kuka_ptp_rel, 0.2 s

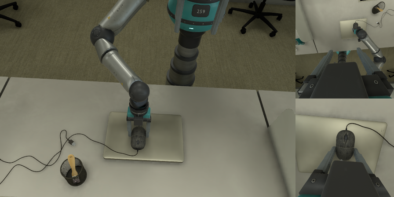R joints 42 45 -59 92 52 -78 41, 441 -212 38, 17 1 -99, -1 -100 -1, 59. L joints 143 -12 -127 44 -23 102 -135, 393 -79 520, 0 0 -100, 0 -100 0, 80. Torso joints 263. Camera 880 -196 880, -59 1 -81, -3 100 4

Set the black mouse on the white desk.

R: PTP_REL {A1 0.41, A2 5.25, A3 2.26, A4 6.00, A5 3.26, A6 -2.83, A7 0.03}
R: GRIP(55.2)
